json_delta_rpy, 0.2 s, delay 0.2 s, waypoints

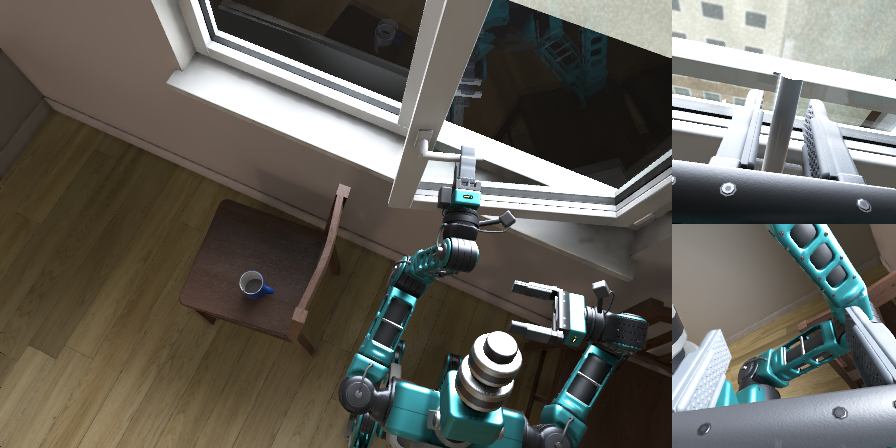R 283 -37 1220, 1 99 -14, 91 -7 -41, 94. L 536 139 1317, 99 12 3, 3 0 -100, 35. Camera 0 280 2241, 33 8 -94, 25 -97 1

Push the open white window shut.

{"right": {"position": {"x": 0.0, "y": 0.0, "z": 0.2}}, "left": {"position": {"x": -0.3, "y": -0.1, "z": -0.7}, "rotation": {"roll": 0.0, "pitch": -0.1, "yaw": 0.4}, "grip": 0.00}}
